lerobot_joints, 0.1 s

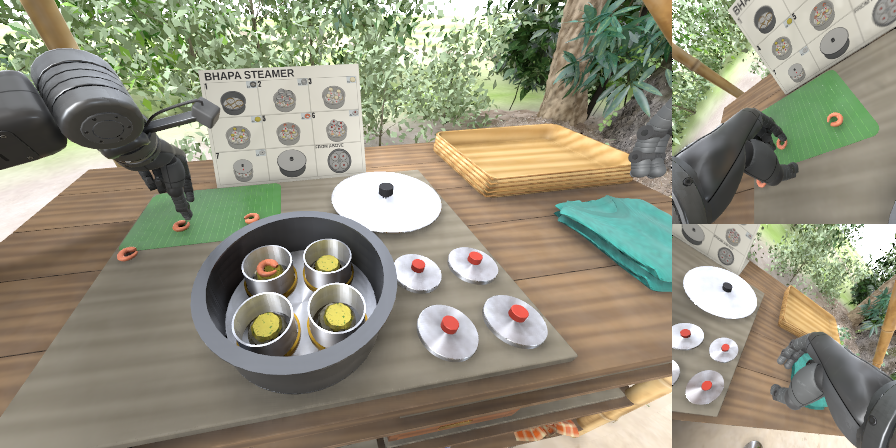R joints 130 65 -69 106 -90 104 -140, 456 -325 242, -1 0 -100, 100 0 -1, 33, tips 15 23 124, 23 71 125, 7 71 125, -10 40 66, -21 39 59. L joints 140 54 -112 104 79 -81 70, 563 297 117, 0 0 -100, -92 -38 0, 23, tips 15 -20 125, 15 -73 125, 6 -43 74, -10 -40 66, -22 -39 60. Torso joints 154. Base. Camera 191 6 381, 77 6 -63, 6 -100 -1
{"right_j1.pos": 130.2, "right_j2.pos": 65.2, "right_j3.pos": -69.2, "right_j4.pos": 105.7, "right_j5.pos": -89.9, "right_j6.pos": 103.7, "right_j7.pos": -140.1, "right_grip.pos": 34, "right_thumb_x.pos": 15.0, "right_thumb_y.pos": 23.0, "right_thumb_z.pos": 124.0, "right_index_x.pos": 23.4, "right_index_y.pos": 70.7, "right_index_z.pos": 125.1, "right_middle_x.pos": 6.5, "right_middle_y.pos": 70.9, "right_middle_z.pos": 124.9, "right_ring_x.pos": -9.7, "right_ring_y.pos": 40.0, "right_ring_z.pos": 66.4, "right_little_x.pos": -20.9, "right_little_y.pos": 38.8, "right_little_z.pos": 59.4, "left_j1.pos": 140.0, "left_j2.pos": 53.9, "left_j3.pos": -112.2, "left_j4.pos": 103.7, "left_j5.pos": 78.6, "left_j6.pos": -80.8, "left_j7.pos": 70.3, "left_grip.pos": 24, "left_thumb_x.pos": 14.9, "left_thumb_y.pos": -19.9, "left_thumb_z.pos": 124.8, "left_index_x.pos": 14.9, "left_index_y.pos": -73.3, "left_index_z.pos": 125.3, "left_middle_x.pos": 6.5, "left_middle_y.pos": -43.1, "left_middle_z.pos": 74.3, "left_ring_x.pos": -10.2, "left_ring_y.pos": -40.4, "left_ring_z.pos": 66.0, "left_little_x.pos": -21.7, "left_little_y.pos": -39.1, "left_little_z.pos": 59.8, "t1.pos": 153.9, "forward.pos": 0.0, "left.pos": 0.0, "turn_left.pos": 0.0}

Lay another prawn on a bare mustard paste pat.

{"right_j1.pos": 130.2, "right_j2.pos": 65.2, "right_j3.pos": -69.2, "right_j4.pos": 105.8, "right_j5.pos": -89.8, "right_j6.pos": 103.7, "right_j7.pos": -140.1, "right_grip.pos": 35, "right_thumb_x.pos": 15.1, "right_thumb_y.pos": 22.4, "right_thumb_z.pos": 124.1, "right_index_x.pos": 23.4, "right_index_y.pos": 70.9, "right_index_z.pos": 125.2, "right_middle_x.pos": 6.5, "right_middle_y.pos": 71.1, "right_middle_z.pos": 124.9, "right_ring_x.pos": -9.8, "right_ring_y.pos": 40.1, "right_ring_z.pos": 66.5, "right_little_x.pos": -21.5, "right_little_y.pos": 38.8, "right_little_z.pos": 59.0, "left_j1.pos": 138.0, "left_j2.pos": 56.2, "left_j3.pos": -115.3, "left_j4.pos": 98.0, "left_j5.pos": 76.5, "left_j6.pos": -75.0, "left_j7.pos": 64.6, "left_grip.pos": 24, "left_thumb_x.pos": 15.1, "left_thumb_y.pos": -19.6, "left_thumb_z.pos": 124.8, "left_index_x.pos": 14.8, "left_index_y.pos": -72.9, "left_index_z.pos": 125.3, "left_middle_x.pos": 6.2, "left_middle_y.pos": -43.3, "left_middle_z.pos": 73.8, "left_ring_x.pos": -10.3, "left_ring_y.pos": -40.3, "left_ring_z.pos": 65.3, "left_little_x.pos": -21.2, "left_little_y.pos": -39.1, "left_little_z.pos": 59.4, "t1.pos": 153.9, "forward.pos": 0.0, "left.pos": 0.1, "turn_left.pos": 0.0}
